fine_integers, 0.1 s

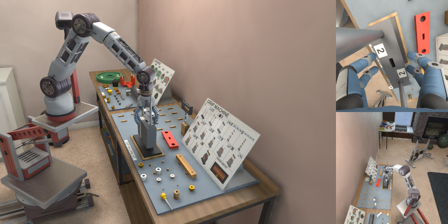R 833 98 179, 0 0 -100, 84 54 0, 68, tips 18 -42 146, 18 42 147, -18 43 147, -18 -42 146. Base. Camera 1455 -861 798, -41 80 -44, 88 47 4
83289,9846,17910,-15028,-27566,-34,6783,1825,-4206,14635,1842,4177,14668,-1842,4280,14656,-1842,-4177,14635,0,0,0

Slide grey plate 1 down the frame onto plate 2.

84790,11664,20708,-15028,-27570,-37,6804,1825,-4293,14634,1842,4258,14650,-1842,4244,14654,-1842,-4279,14637,-4,-7,1
